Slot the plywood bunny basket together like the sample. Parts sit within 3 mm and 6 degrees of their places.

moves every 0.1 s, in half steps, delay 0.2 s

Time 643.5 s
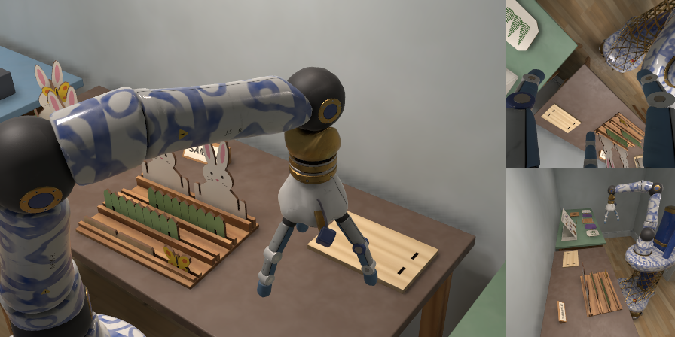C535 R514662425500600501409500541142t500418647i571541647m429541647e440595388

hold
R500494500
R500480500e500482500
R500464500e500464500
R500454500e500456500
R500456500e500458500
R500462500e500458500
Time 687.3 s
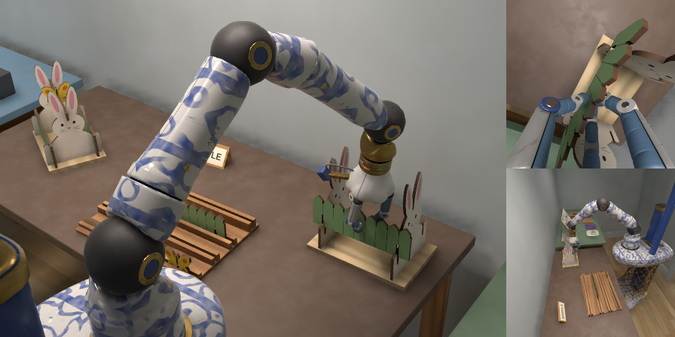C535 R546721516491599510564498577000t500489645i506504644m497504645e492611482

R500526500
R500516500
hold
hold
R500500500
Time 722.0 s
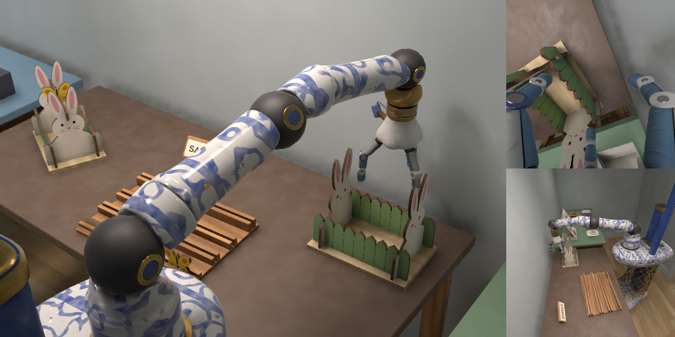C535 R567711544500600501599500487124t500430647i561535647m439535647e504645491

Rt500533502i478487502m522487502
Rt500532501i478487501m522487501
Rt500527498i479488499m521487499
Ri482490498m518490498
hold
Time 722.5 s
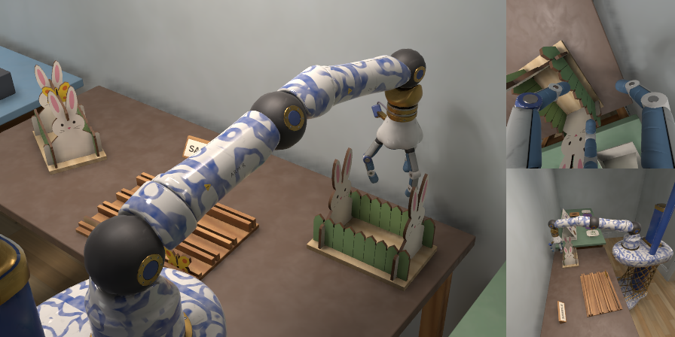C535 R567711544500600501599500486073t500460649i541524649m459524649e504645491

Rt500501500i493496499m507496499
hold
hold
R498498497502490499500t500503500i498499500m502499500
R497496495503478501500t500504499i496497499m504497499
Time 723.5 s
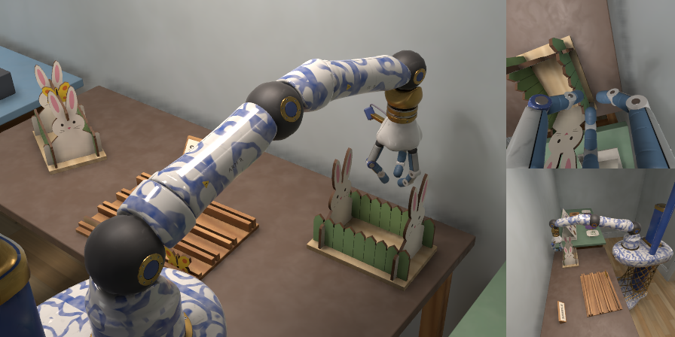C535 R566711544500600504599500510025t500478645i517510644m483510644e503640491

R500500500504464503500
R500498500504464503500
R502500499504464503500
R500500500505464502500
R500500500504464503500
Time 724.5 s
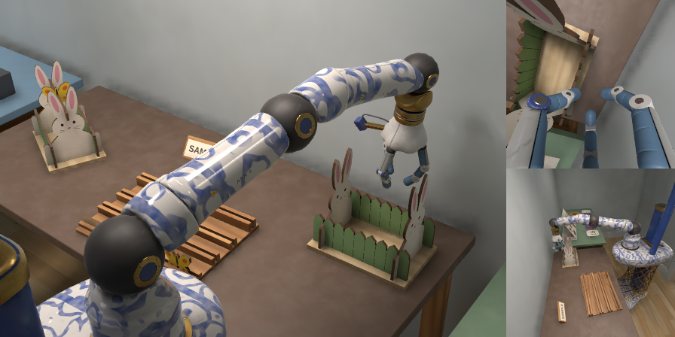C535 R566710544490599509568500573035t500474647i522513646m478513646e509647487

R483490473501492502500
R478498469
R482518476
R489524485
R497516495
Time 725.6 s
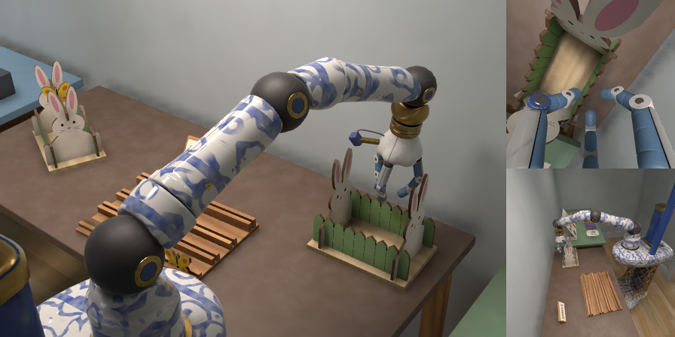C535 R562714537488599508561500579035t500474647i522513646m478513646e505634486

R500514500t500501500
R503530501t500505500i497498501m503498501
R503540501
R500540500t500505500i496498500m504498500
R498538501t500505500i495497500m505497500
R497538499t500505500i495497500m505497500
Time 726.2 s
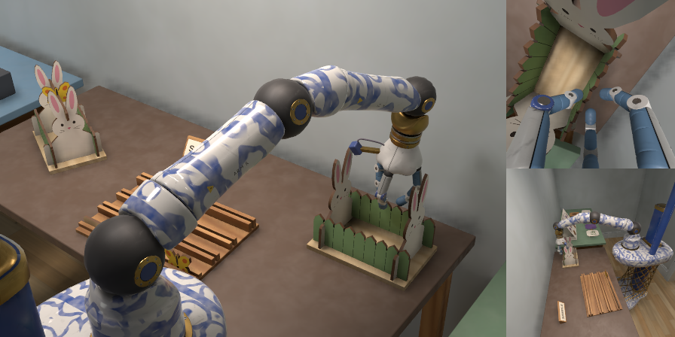C535 R563722538488599508561501579028t500479647i520511647m480511647e506638487

R500534500t500505500i495497500m505497500
R499528498t500505500i495497500m505497500
R500516500t500505500i495497500m505497500
R500504500t500505500i495497500m505497500
Rt500501500i495497500m505497500
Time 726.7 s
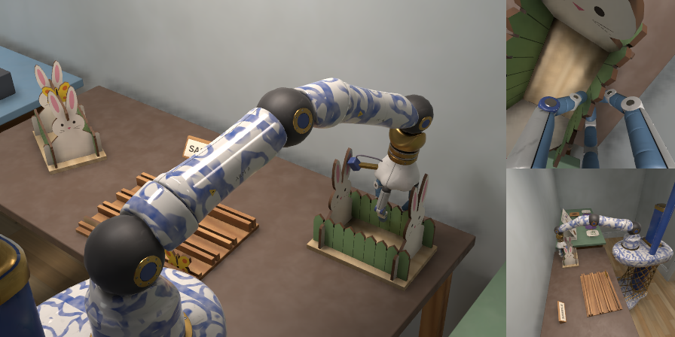C535 R562730538488599508561501579013t500487647i513507647m487508647e507642488

Ri494497499m501499499
Ri494496499
Ri494496499
Rt500515493i485490490m517489490
Rt500527484i472482475m531481476
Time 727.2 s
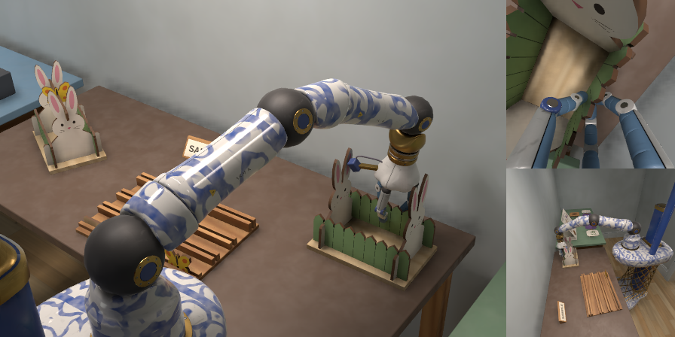C535 R562730538488599508561500579007t500486647i507506648m490507647e507641488

Rt500534475i465477460m537478463
Ri466478461
R500500500m535478463
R500504500m535478464
R498510501
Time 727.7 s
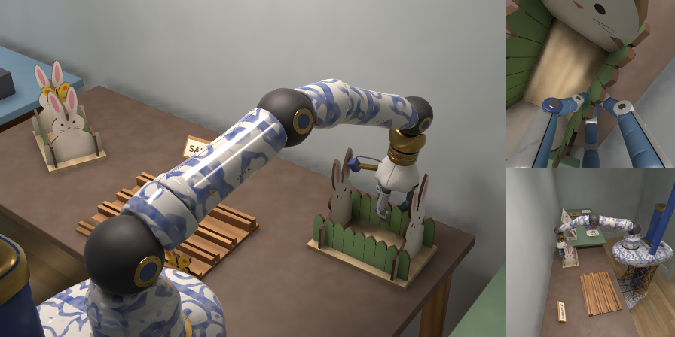C535 R562730538488599508561500579000t500489646i504505646m494505645e507642488

R498514501
R498516501i466478462
hold
R500510500
R500510500
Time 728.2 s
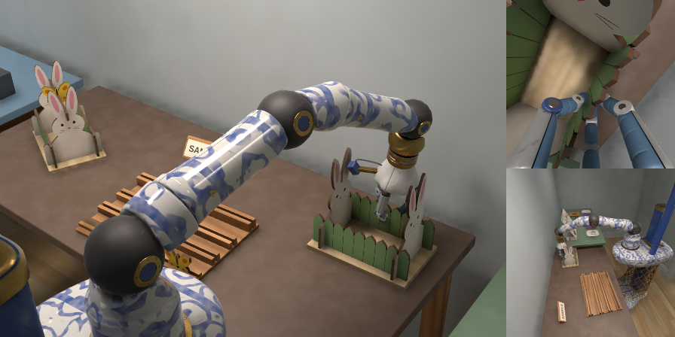C535 R562732538488599508561500579000t500490646i504505646m495505645e507643488

R500512500
R500514500
hold
R500516500
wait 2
R500510500t500525484i472482473m528482475
R500506500t500509496i489493493m511493494
R500504500t500499500i500500501m500500501
R498502501t500499500i501500500m499500500
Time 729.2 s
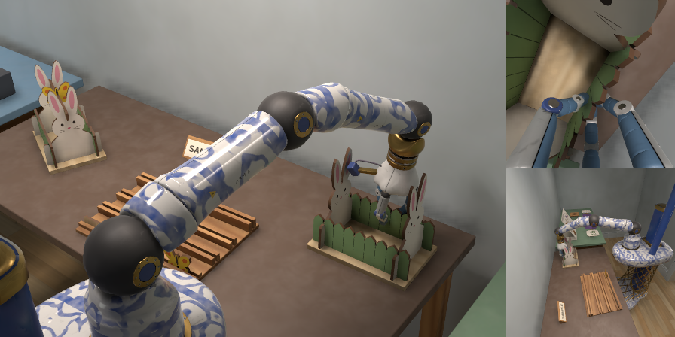C535 R562732537489599508561500579000t500490646i504505646m495505645e507643488

R498490501t500499499i501500499m499500499
R500468500t500499499i501500498m499500498
R500438500t500495499i505502499m495502499
R500414500t500488500i513506500m488505501
R497400499499500498500t500488500i516507500m486506501
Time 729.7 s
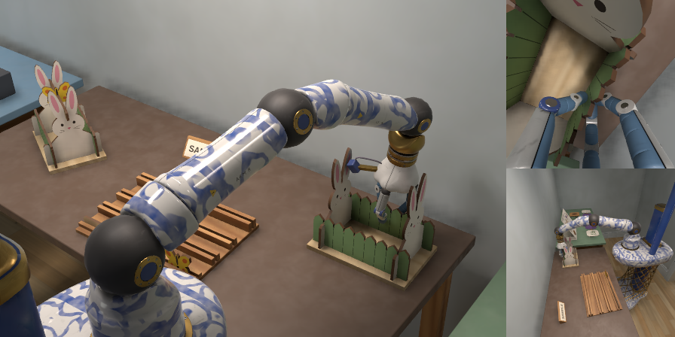C535 R562729538488599508561500579006t500486646i507507647m492507645e507641488

R493396499t500493500i511505500
R487394501499500498500m495502501
R478394501496500497500t500500501i501500501
R462400501
R447410500497498499500
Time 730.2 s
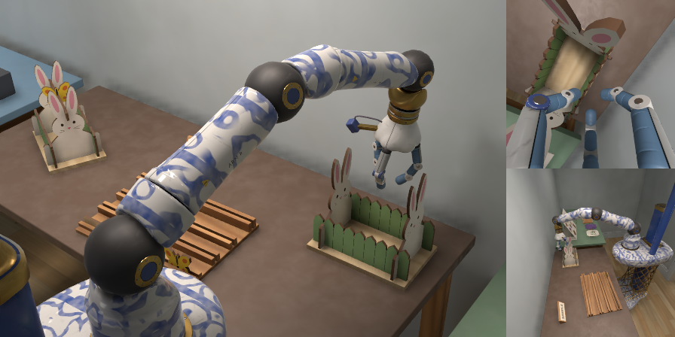C535 R560701538490599508561500579034t500474646i522513646m478513646e501624485

R427432500499498498500
R407458502498498497500
R395490501
R394514502497500499500
R395526501496500500500e432460492
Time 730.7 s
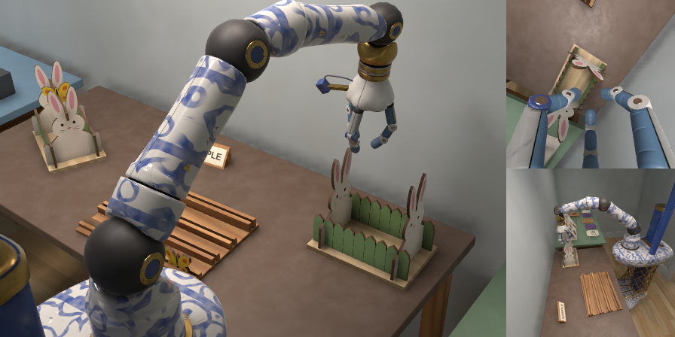C535 R544683538493600507560499580034t500475647i522513647m478512647e487608482

R395528501497498499500e434466493
R395528501497498499500
R397528500496500497500
R397530500
R395530501499498498500
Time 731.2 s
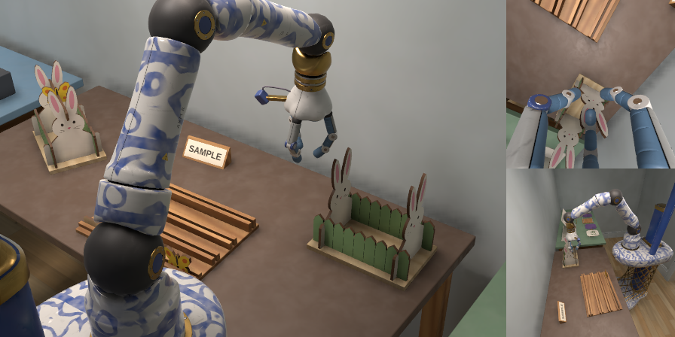C535 R513690538495600504560500580034t500475647i522513647m478512647e466595478

R395528501499498498500
R394528499497500499500
R397530500497500499500
R397530500497498499500
R397530500499498498500
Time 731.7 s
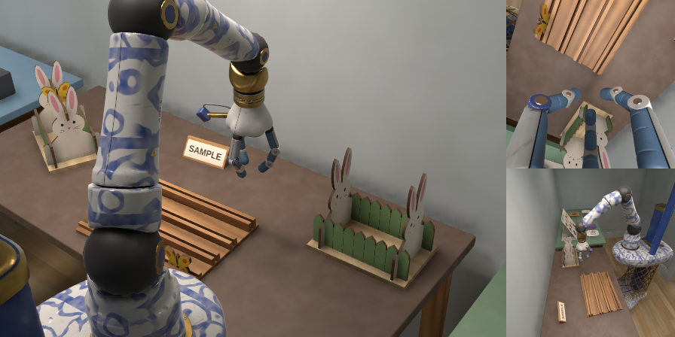C535 R485698538497600503559500580034t500475647i522513647m478512647e454591476

R395528501499500498500
R395528501499500498500
R397530500498498497500
R397530500
R397530500497500499500
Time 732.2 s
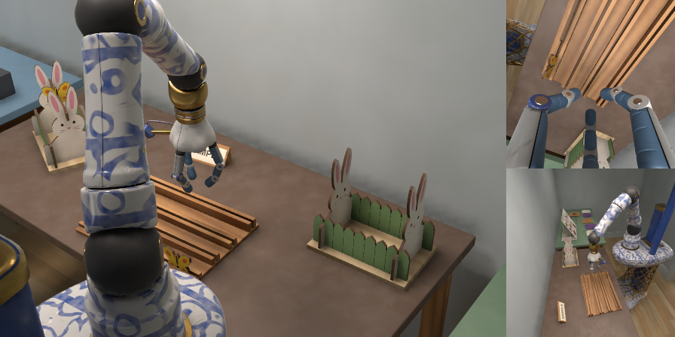C535 R460705539499600501559500581034t500475647i522513647m478512647e445591477

R398532502
R400538501
R404546501
R411554501
R434558500
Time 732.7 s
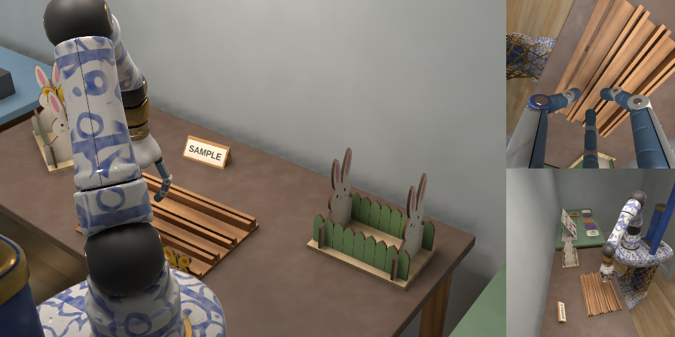C535 R429716539500600499559500581034t500475647i522513647m478512647e430597482

R461554499e466532521
R481536499e478522514
R493520499e493510508
R500508500
hold
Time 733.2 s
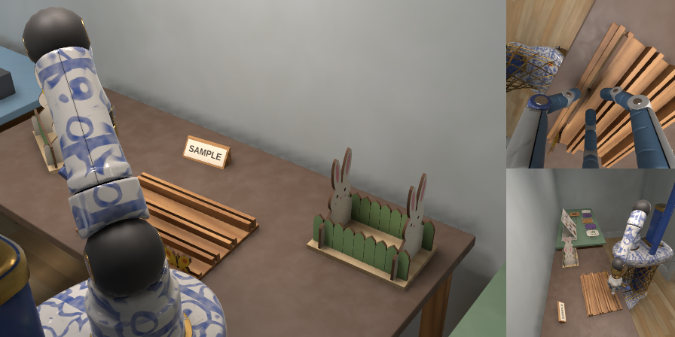C535 R416728539500600499559501581034t500475647i522513647m478512647e422604487

hold
hold
R503508501t500506500i495497500m505497500
R504518503
R504522503499502503500t500506500i495497500
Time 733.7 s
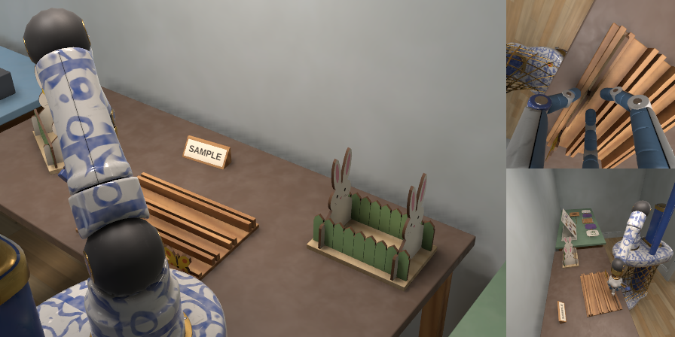C535 R416729539500600500558500581034t500475647i521513647m479512647e423604487

R503522501t500506500i495497500m505497500
R502522499t500506500i495497500m505497500
R499520498t500506500i495497500m505497500
R499512498t500506499i494496499m505497499
Rt500506500i494496500m505497500
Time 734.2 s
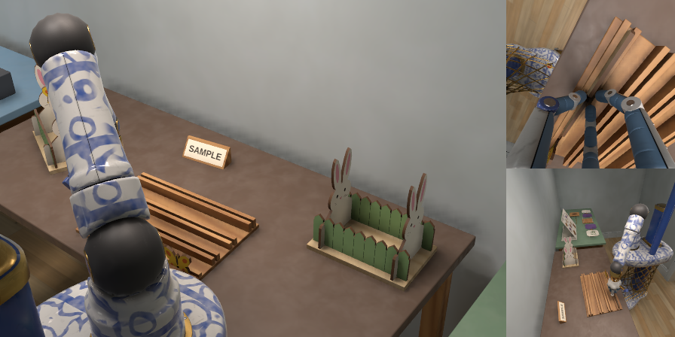C535 R417735539499600499559501581015t500485647i514508647m486508647e423607490

Rt500501500m502499500
Ri494496499m499500500
Rt500504498i497497498m502498499
Rt500517492i482489488m518489489
Rt500528482i470481472m531482474
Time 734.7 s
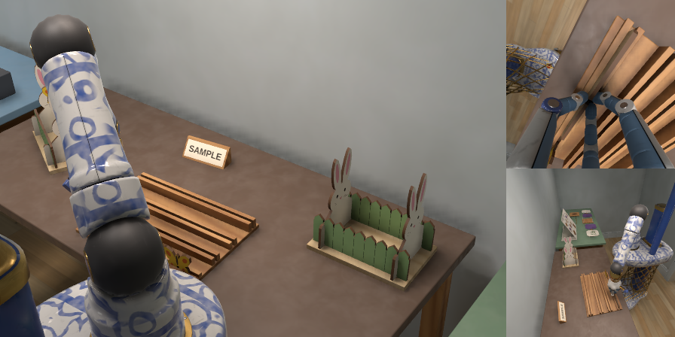C535 R417736539499600499559501581007t500487648i507506648m489507647e423608491

Rt500535474i465477461m536478463
hold
Rt500533476
R502494499m533479465
R504474500
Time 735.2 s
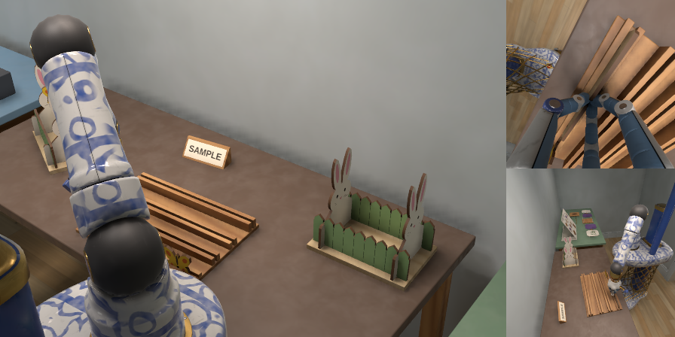C535 R417736539499600499559501581000t500490646i504505645m495505645e423608491

R513450499
R542434497
R568432494t500532476
R585436492497502499500
R591444490
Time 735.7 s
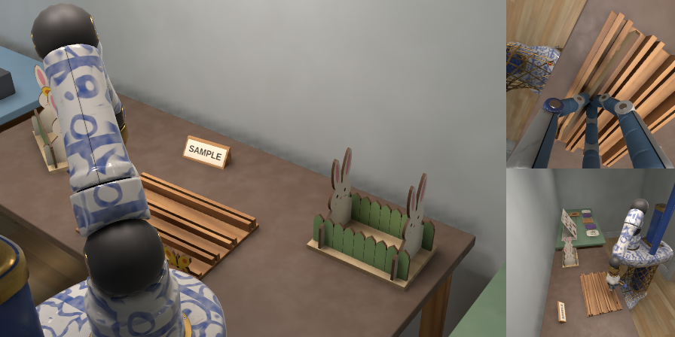C535 R423725539498600500559501581000t500491646i504505645m495505645e426602487

R595450490
R598454491
R600456490
R600458490
R601460492
